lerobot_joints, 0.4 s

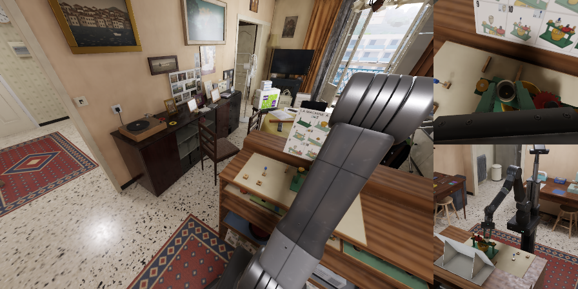R joints 9 32 88 46 31 112, 633 -54 168, 61 28 -74, 42 -91 0, 34. Torso joints 513. Base. Camera -96 50 687, 68 47 -57, 57 -82 0
{"j1.pos": 9.2, "j2.pos": 32.1, "j3.pos": 88.0, "j4.pos": 46.0, "j5.pos": 31.4, "j6.pos": 112.4, "grip.pos": 31, "t1.pos": 513.5, "forward.pos": 0.0, "left.pos": 0.0, "turn_left.pos": 0.0}

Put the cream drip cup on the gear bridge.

{"j1.pos": 9.3, "j2.pos": 32.9, "j3.pos": 88.4, "j4.pos": 47.6, "j5.pos": 30.6, "j6.pos": 110.3, "grip.pos": 29, "t1.pos": 513.5, "forward.pos": 0.0, "left.pos": 0.0, "turn_left.pos": 0.0}
